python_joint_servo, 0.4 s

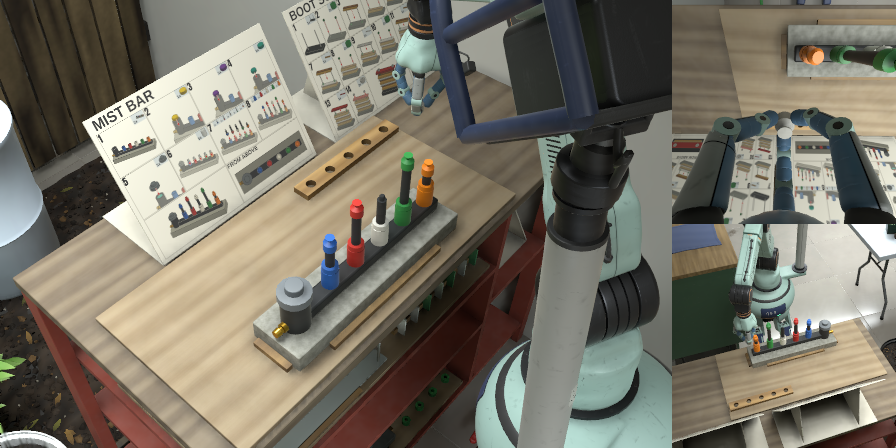R joints 27 17 94 3 62 -88, 439 -220 250, 0 -1 -100, 49 87 0, 18, tips 0 -16 146, 15 8 146, -15 8 146. Torso joints 291. Base. Camera -176 682 1082, 46 -51 -73, -74 -67 0
arm.servo_j([0.468, 0.301, 1.638, 0.056, 1.090, -1.545])
arm.gripper.move(0.018)
arm.move_thumb(0.000, -0.016, 0.146)
arm.move_index(0.015, 0.008, 0.146)
arm.move_middle(-0.015, 0.008, 0.146)
torso.move(0.291)
base.move(0.000, 0.000, 0.000)

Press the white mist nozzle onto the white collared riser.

arm.servo_j([0.318, 0.112, 1.816, 0.042, 1.103, -1.389])
arm.gripper.move(0.003)
arm.move_thumb(0.000, -0.008, 0.142)
arm.move_index(0.004, 0.003, 0.140)
arm.move_middle(-0.004, 0.003, 0.140)
